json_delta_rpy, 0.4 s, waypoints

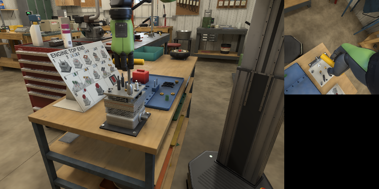R 639 -167 1093, -37 -46 -80, 49 64 -59, 19, tips 13 30 124, 22 64 125, 3 64 124, -12 64 121. Base. Camera 958 321 1240, -55 -72 -42, -79 61 -1

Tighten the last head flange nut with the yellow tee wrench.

{"arm": {"position": {"x": 0.3, "y": -0.3, "z": 5.0}, "rotation": {"roll": 0.0, "pitch": 0.0, "yaw": 1.4}, "thumb": {"thumb_x": 0.1, "thumb_y": 0.1, "thumb_z": 0.0}, "index": {"index_x": 0.0, "index_y": -0.9, "index_z": -0.1}, "middle": {"middle_x": 0.1, "middle_y": -0.6, "middle_z": 0.4}, "ring": {"ring_x": 0.0, "ring_y": -0.3, "ring_z": 0.0}}}
